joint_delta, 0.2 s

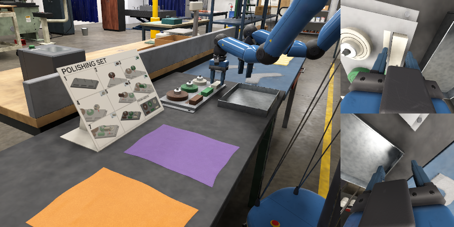R joints -27 23 84 0 -107 -45, 516 8 95, 0 0 -100, 95 -31 0, 70. L joints -8 25 72 0 -97 -58, 586 147 49, 1 0 -100, -91 -41 -1, 48. Torso joints 767. Base. Camera -398 1193 487, 73 -54 -41, -59 -81 2

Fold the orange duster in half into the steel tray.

R472536444500520508500 L512500544500456458522 B500500500
